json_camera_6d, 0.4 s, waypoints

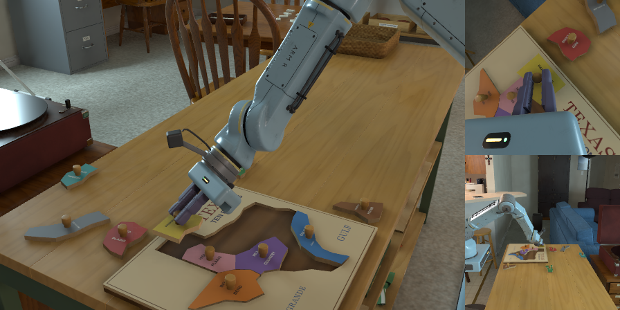R -90 92 805, -68 73 -4, -49 -41 77, 14. Base. Camera 530, 0 -88 -47
{"arm": {"position": [-0.090, 0.092, 0.805], "rotation": [-0.547, -0.540, -0.640, -0.491, -0.413, 0.767], "gripper": 0.014}, "base": [0.000, 0.000, 0.000]}

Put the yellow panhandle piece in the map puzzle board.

{"arm": {"position": [-0.089, 0.111, 0.812], "rotation": [-0.544, -0.538, -0.644, -0.498, -0.411, 0.764], "gripper": 0.000}, "base": [0.000, 0.000, 0.000]}
